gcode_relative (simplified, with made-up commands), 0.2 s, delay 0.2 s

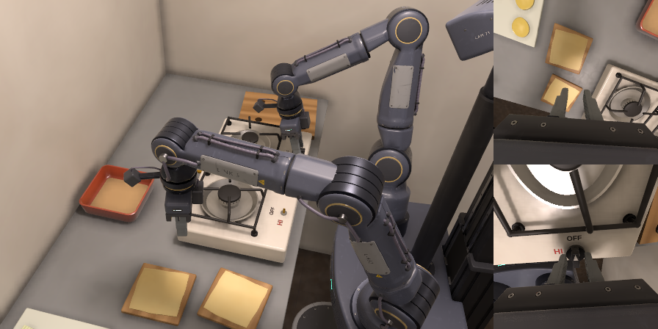R 301 -269 95, -26 2 -96, -8 -100 0, 30. L 526 152 215, 0 0 -100, 16 -99 0, 26. Base. Camera 331 791 1008, 8 -72 -68, -99 -14 3

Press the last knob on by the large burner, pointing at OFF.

T1 G91 G1 X-0.8 Y-18.5 Z15.9 A0.0 B-1.5 C5.5 S30.4
